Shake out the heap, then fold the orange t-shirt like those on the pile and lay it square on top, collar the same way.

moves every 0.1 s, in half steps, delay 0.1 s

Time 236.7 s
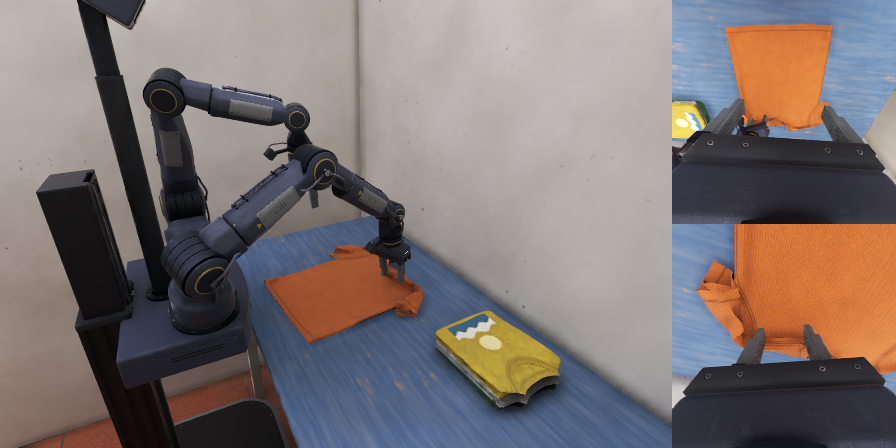C525 R537674513508599506433501574053e483567472 L476603511506600503461500592110e397525495

R483534509502538498500
R485534510503538495500
R487528508503532495500
R491518506502522498500e498512511
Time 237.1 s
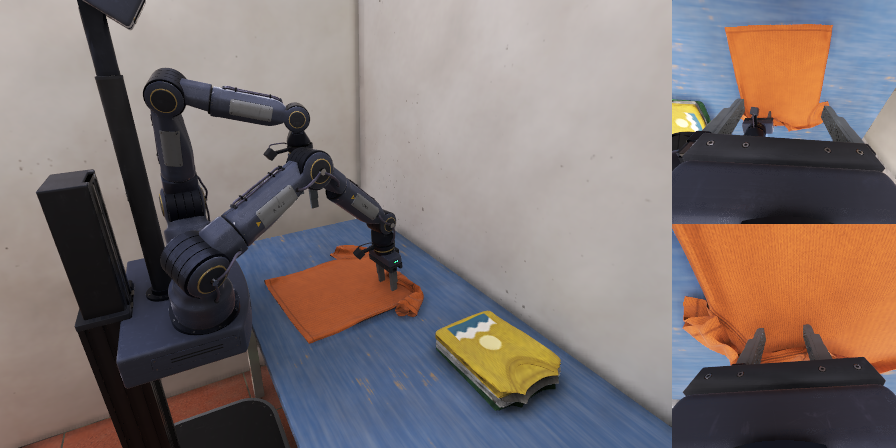C525 R535681515512599506455500589053e480570478 L476603511506600503461500592110e397525495

R494512503500512500500e504510501
R498504500500504500500
hold
R498498498
hold
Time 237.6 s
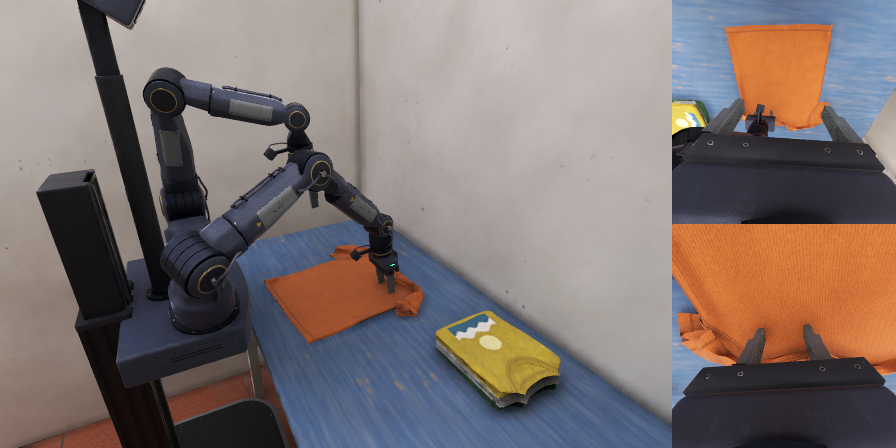C525 R534683515513599505460500592053e480571478 L476603511506600503461500592110e397525495

R504498501
R513498504
R524498508502500498500
R532498511
R536498512502500498500
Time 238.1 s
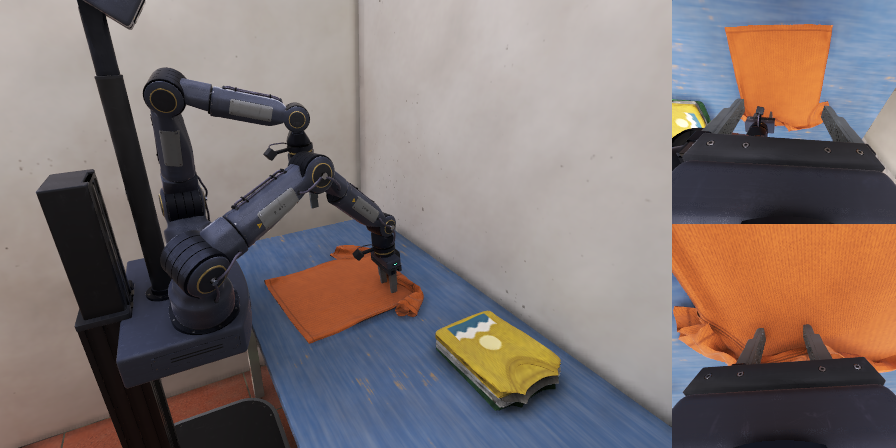C525 R538683517513599506460500592053e482574478 L476603511506600503461500592110e397525495

R536498512502500498500
R536498510501500496500
R536498512
R536498512501500496500
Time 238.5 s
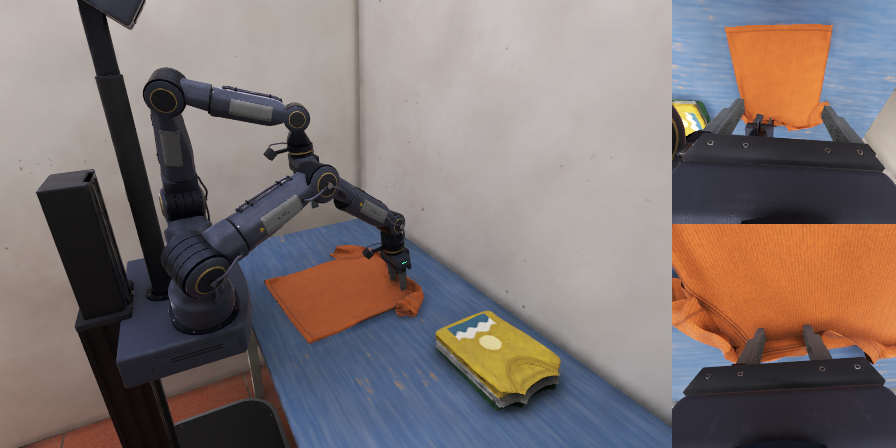C525 R546682519515599506460500592053e485581478 L476603511506600503461500592110e397525495

R538498512501500496500
R538498512501500496500
R536500510503500495500
R536498512503500493500
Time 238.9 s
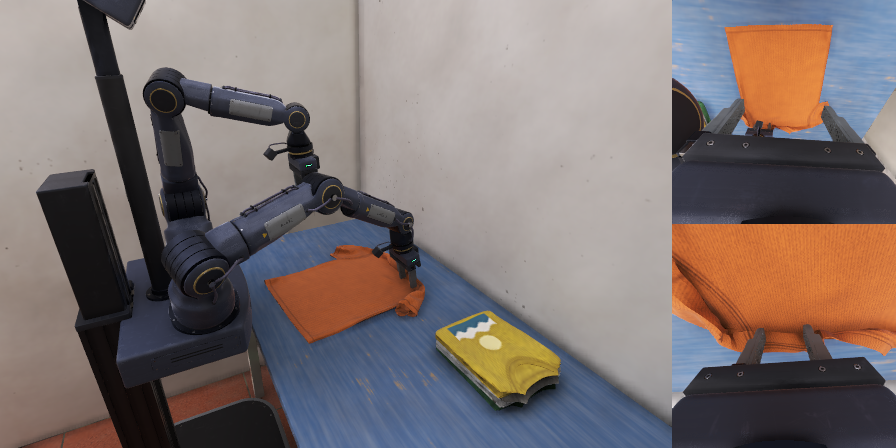C525 R555682522518598507460500592053e488589478 L476603511506600503461500592110e397525495

R536498510503500493500
R532498509503500493500
R523498506
R513498504
